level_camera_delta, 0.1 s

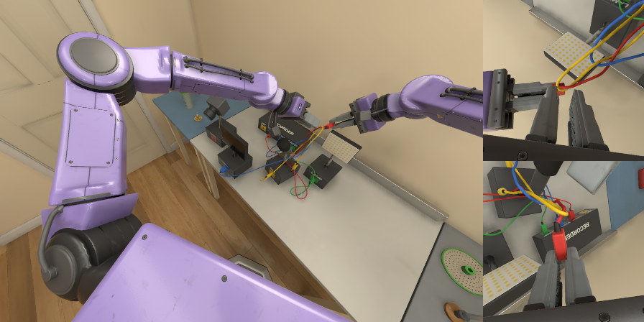R 319 380 433, -41 77 49, -45 -64 62, 11. L 229 365 416, 84 54 1, -39 59 71, 17. Base. Camera 710, 0 81 58, 100 0 0

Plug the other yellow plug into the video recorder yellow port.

R500500500500500500490 L497511489520505504500 B500500500
